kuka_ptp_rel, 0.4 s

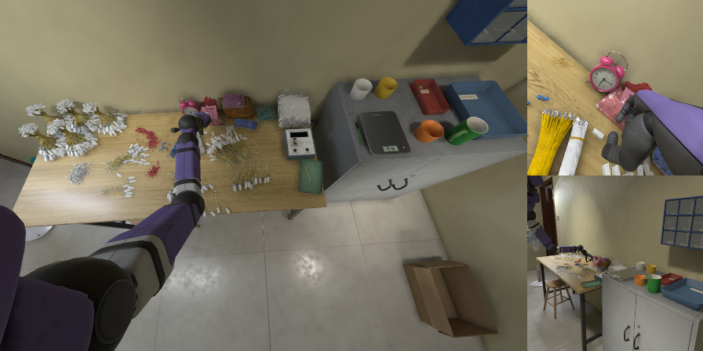R joints -96 23 69 6 -51 0, -64 637 54, 0 7 -100, 0 100 7, 5, tips 18 31 104, 18 65 105, 6 36 87, -8 32 78, -19 32 71. Torso joints 305. Base. Camera 205 56 813, 3 36 -93, 100 -8 0

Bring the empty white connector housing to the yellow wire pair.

PTP_REL {A1 0.66, A2 5.50, A3 -10.95, A4 -1.26, A5 -0.73, A6 0.74}
